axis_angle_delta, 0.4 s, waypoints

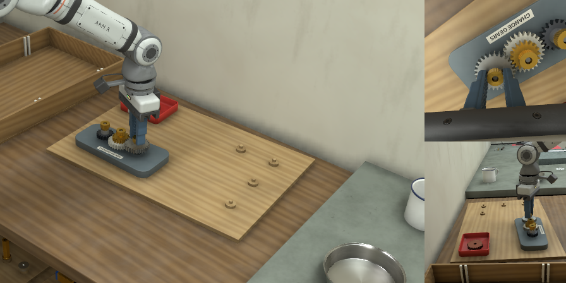R 599 -173 79, 0 0 -100, 43 90 0, 20. Base. Camera -466 -998 948, 72 43 -54, 55 -83 9

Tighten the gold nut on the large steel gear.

position: 0.0 0.0 0.0; rotation: 0.00 0.00 -1.00 51.7; gripper: 1.0
base: 0.0 0.0 0.0
